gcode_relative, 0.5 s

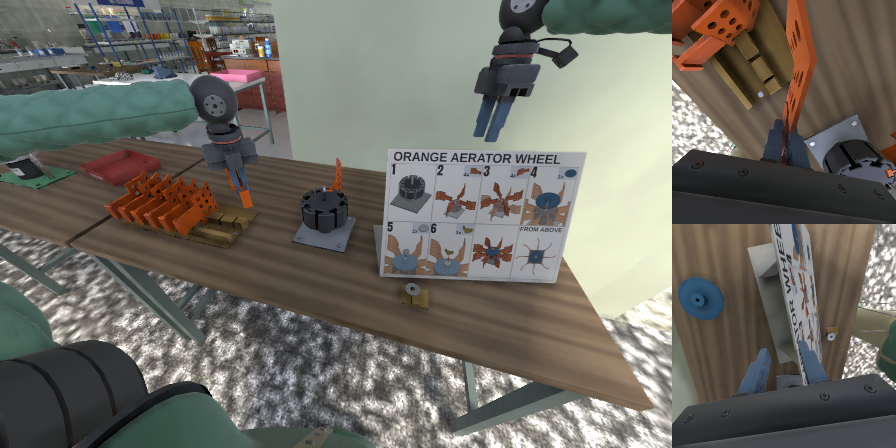R 709 -147 298, -14 -4 -99, -96 -25 15, 40. L 556 407 152, -1 1 -100, 70 -71 -1, 7. Base. Camera 141 26 475, 72 21 -66, 28 -96 0

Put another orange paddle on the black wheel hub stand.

T2 G91 G1 X44.2 Y-84.9 Z17.9 A0.2 B0.0 C34.1 S0.1
